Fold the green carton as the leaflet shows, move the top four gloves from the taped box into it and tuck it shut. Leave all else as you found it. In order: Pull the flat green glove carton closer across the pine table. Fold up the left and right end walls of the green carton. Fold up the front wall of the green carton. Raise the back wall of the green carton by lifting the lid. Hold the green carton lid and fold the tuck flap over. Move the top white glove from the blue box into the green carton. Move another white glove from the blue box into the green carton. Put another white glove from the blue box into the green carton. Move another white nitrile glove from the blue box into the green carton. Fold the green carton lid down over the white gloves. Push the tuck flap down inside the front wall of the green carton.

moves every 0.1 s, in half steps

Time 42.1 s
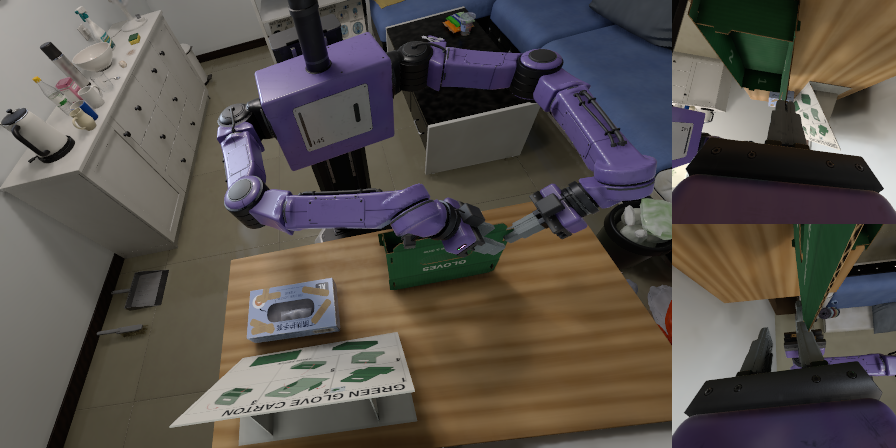C556 R551643325574567504488509599036e430618348 L563660334424564489512497401002e597625424

R497500526
R495504534
R495510536e481504496
R495518534
R497528530
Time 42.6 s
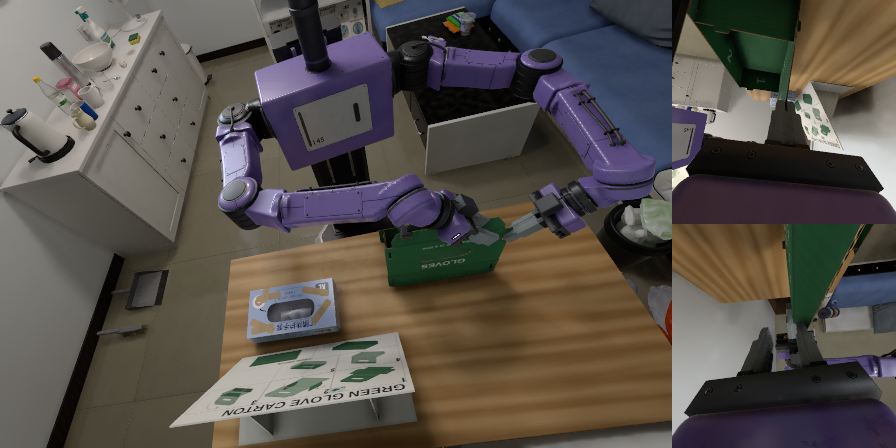C556 R550644331575566502489509599035e427618347 L563660335424564489511496401002e597625424

R498536524 L502500497
R499540518
R499538511
R498538503
hold
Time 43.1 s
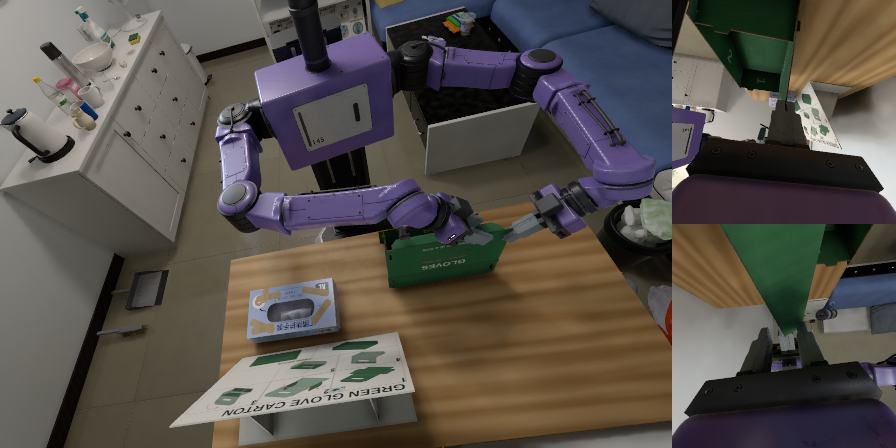C556 R550651334575566504488508599037e426620346 L563660334424564489511497401002e597625424

hold
hold
R501506498
hold
R501506498499500502471
hold
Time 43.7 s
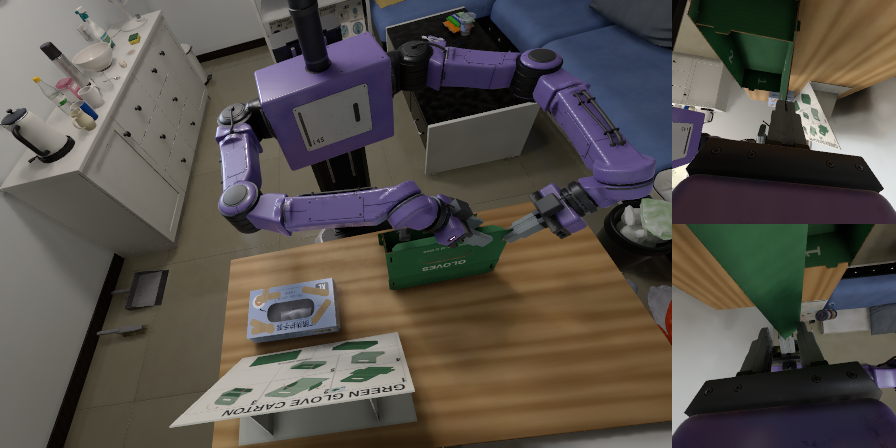C556 R550652334575566504488508599035e426621346 L563660334424564489512497401002e597625424

hold
R500506500
hold
hold
hold
R500506500500500500500
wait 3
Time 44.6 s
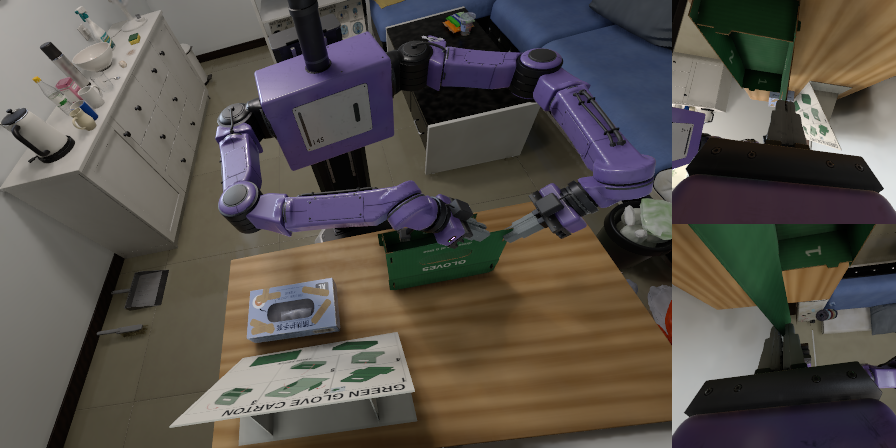C556 R550652334575566503488509599007e426621346 L563660334424564489512497401002e597625424

R499506502499500502540
R499506502499500502540
R500502500500500500540
R501500498500500500529
hold
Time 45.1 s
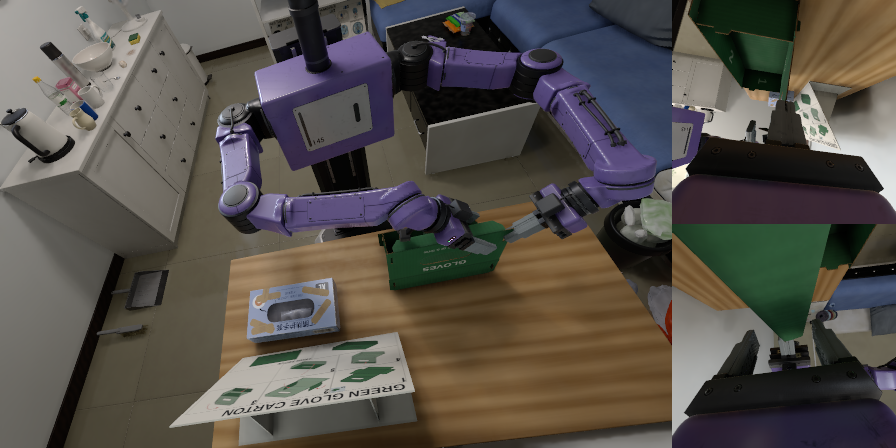C556 R550653334575566503488509599075e426621346 L563660334424564489512497401002e597625424

R500500500
R497498501
R495496501
R483476502500502500500e481494496
R463442504502504501500e465476494
